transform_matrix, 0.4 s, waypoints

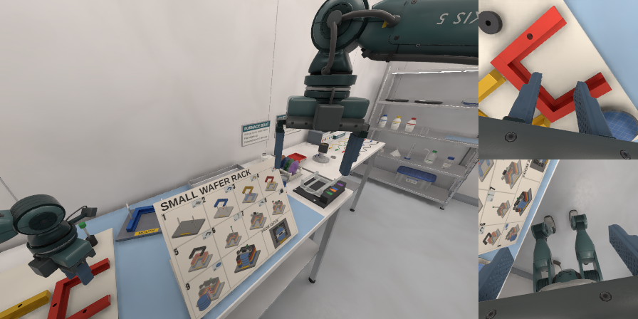R 413 -56 376, 0 0 -100, 0 -100 0, 110. L 264 464 78, -1 5 -100, -3 -100 -5, 38. Base. Camera 119 19 518, 88 19 -44, 21 -98 0
right matrix: 1.000 0.000 -0.002 0.413 0.000 -1.000 0.000 -0.056 -0.002 0.000 -1.000 0.376; gripper: 0.110
left matrix: 1.000 -0.030 -0.011 0.264 -0.029 -0.998 0.048 0.464 -0.012 -0.048 -0.999 0.078; gripper: 0.038
base: 0.000 0.000 0.000

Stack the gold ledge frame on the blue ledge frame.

right matrix: 1.000 0.000 0.001 0.413 0.000 -1.000 0.000 -0.056 0.001 0.000 -1.000 0.376
left matrix: 0.870 0.494 -0.005 0.166 0.494 -0.870 0.014 0.527 0.002 -0.015 -1.000 0.078
